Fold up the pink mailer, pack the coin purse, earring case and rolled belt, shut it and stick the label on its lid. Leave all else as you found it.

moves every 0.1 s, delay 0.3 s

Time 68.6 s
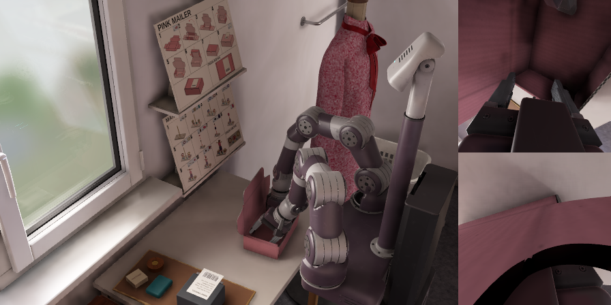C534 R541850646490598485554518582030e566729639 L524837615448584515578553467072e557727576

hold
hold
L498501497
L498501496
hold
Re499508502 L498501496499500500500e500503495
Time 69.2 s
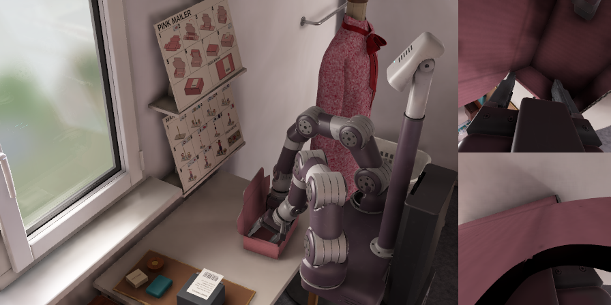C534 R541850646490598485554518582030e566729639 L523838614448584514582554483073e557728574

hold
hold
L497501495
L497501494
L497501494
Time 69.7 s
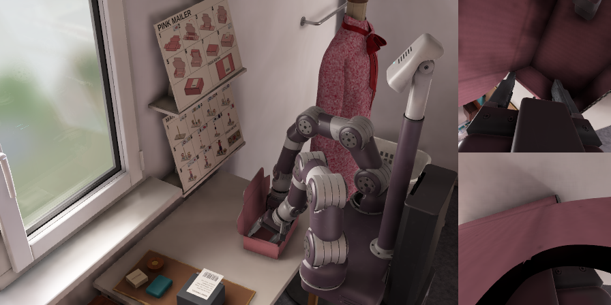C534 R541850646490598485554518582030e566729639 L523838613448584515583554484073e557729572

hold
hold
hold
L497501494
L497501493
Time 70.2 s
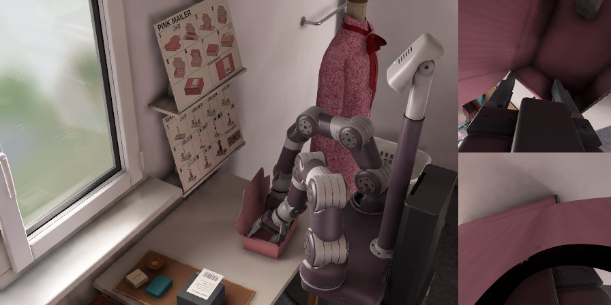C534 R541850646490598484554519582030e566729639 L523838613448584515583554485073e556728572

hold
hold
hold
L498503496493501503500
L498504497489501505500
L498507497491501504500
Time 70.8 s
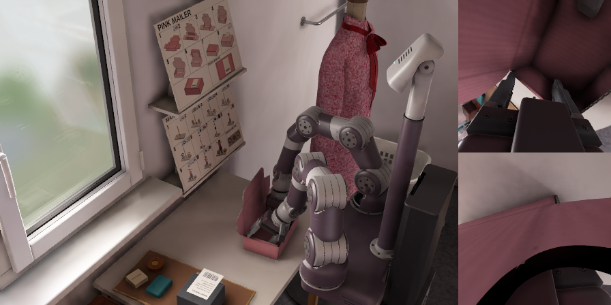C534 R541850646490598484554519582029e566729639 L522837612448584515583554485073e556728571

L498509496
L498509495
L498508495
hold
L498507495
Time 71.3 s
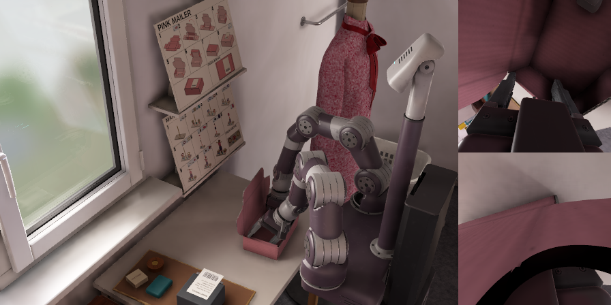C534 R541850646490598484554519582029e566729639 L522839613445583508581556480072e557731576

hold
hold
hold
L498508496
L498510496
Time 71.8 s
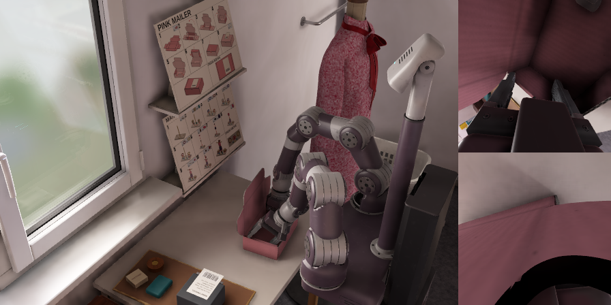C534 R541850646489598484554519582029e566729639 L522840613443582508580557479073e558732576

hold
hold
hold
L499510496
L499510497
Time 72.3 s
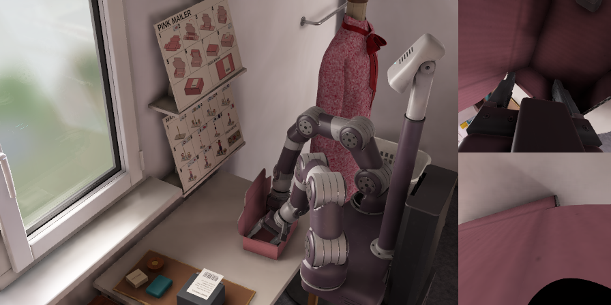C534 R541850646489598484554519582029e566729639 L522840613442581508579558480074e558732576

L499510497
hold
hold
L501505498
L503497500
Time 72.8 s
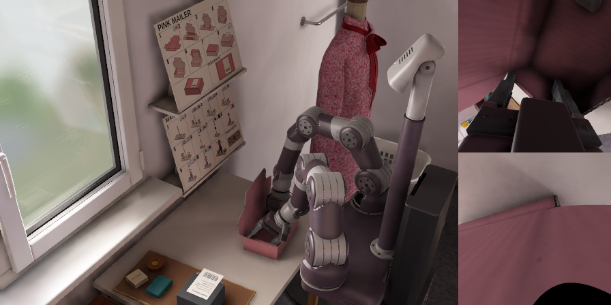C534 R541850646489598484554519582030e566729639 L522840613442581508578559479074e558733577

R500504498 L505482503497500494500
R500498497 L505466505497500493500
R500482496 L502460497498497491500
R500464496 L498463485498492488500
R501455499 L492477467502483488500
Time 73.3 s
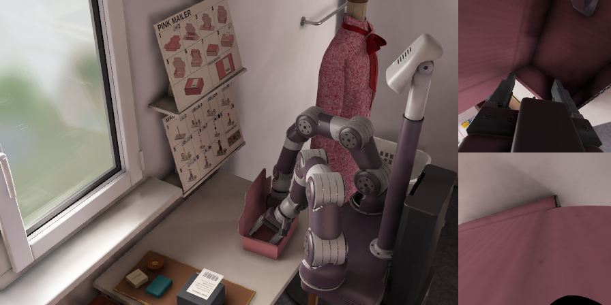C534 R541850646490598484554519582030e566729639 L524835614446584506581554478072e558729576

R504459504 L486493453505475490500
R511469515501498499500 L483503446504472490500
R517479527503496498500 L482507445501472490500
R521487534503495498500 L478508452501473490500
R524491538503495498500 L472507461503475492500
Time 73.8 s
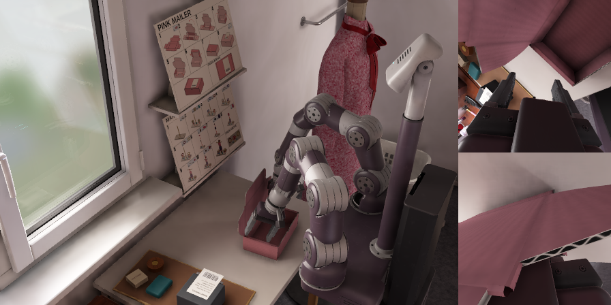C534 R542833646489598484554520582030e572715635 L520823601461592498592539500072e552712566

R525493539504495498500 L461504478506479497500
R524493538505494498500 L450502496510483503500
R522493533504495498500 L444501505512485506500
R518494526503497498500 L442500508512486507500
R511497515502498499500 L440500509513486507500
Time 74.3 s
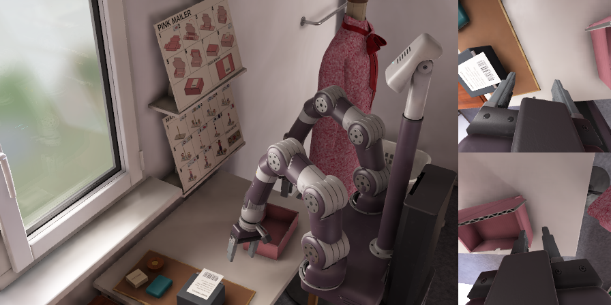C534 R554826667493599489546513588030e580710642 L502826579479597492584522549072e536709558

L440500509513486507500
L439499509513486507500
L439500509513486506500
L440502509512485504500
L442505508510484502500
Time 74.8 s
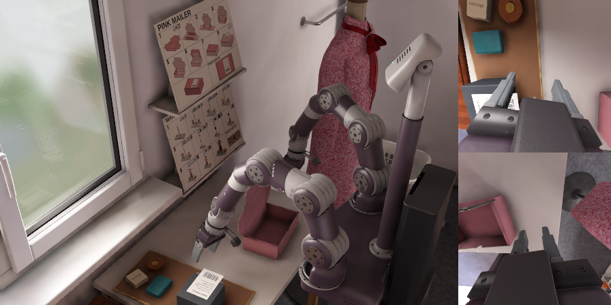C534 R560824676495600491542510590030e585710646 L471827584469595507565516574072e522716554

L450506507508486500500
L461505506507489500500
L478501503
L493499500502498501500
hold
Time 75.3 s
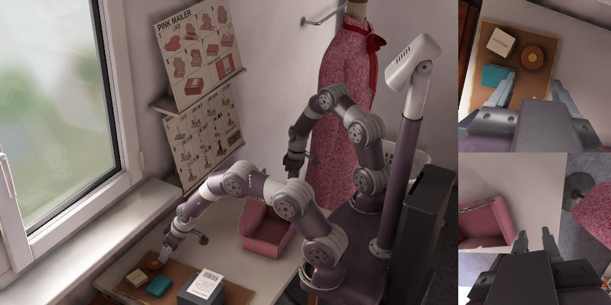C534 R560824676495600492542510590030e585710646 L441830588463592515542502591072e506727555

hold
hold
hold
R501499499
R502498499 L501498499
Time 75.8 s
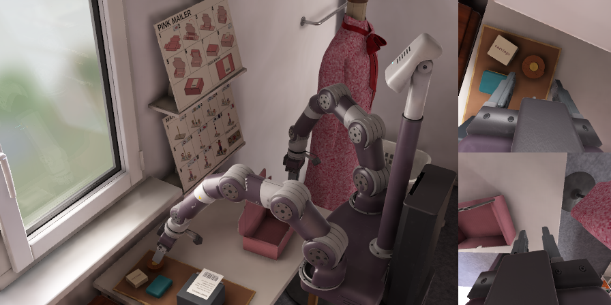C534 R560824676495600492542510590030e585710646 L437830589462591516538499592072e503730555

hold
hold
L500499499
hold
L497508500500495500500
L490523503499486500500
